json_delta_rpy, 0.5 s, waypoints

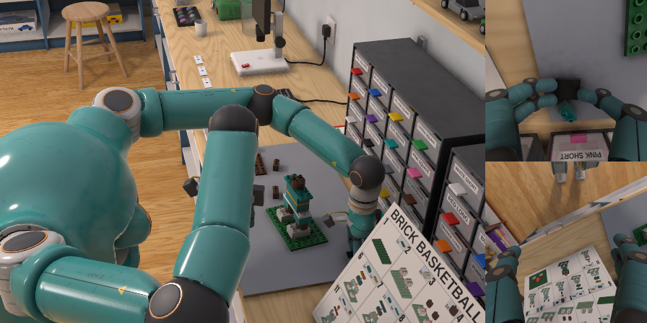R 366 -102 278, 0 1 -100, 9 100 1, 126, tips 0 -75 146, 12 74 147, -12 74 147. L 607 155 29, 0 0 -100, -15 99 0, 25, tips 0 23 130, 12 -19 130, -12 -19 131. Base. Camera 446 -827 955, -8 82 -57, 100 9 -1

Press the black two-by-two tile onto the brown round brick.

{"right": {"position": {"x": -0.1, "y": 0.0, "z": 0.0}}, "left": {"position": {"x": -60.1, "y": 25.0, "z": 106.0}, "rotation": {"roll": -0.3, "pitch": -0.2, "yaw": -34.5}, "grip": 0.08, "thumb": {"thumb_x": 0.0, "thumb_y": -17.0, "thumb_z": -10.0}, "index": {"index_x": 0.0, "index_y": 13.2, "index_z": -6.4}, "middle": {"middle_x": 0.0, "middle_y": 14.3, "middle_z": -6.9}}}
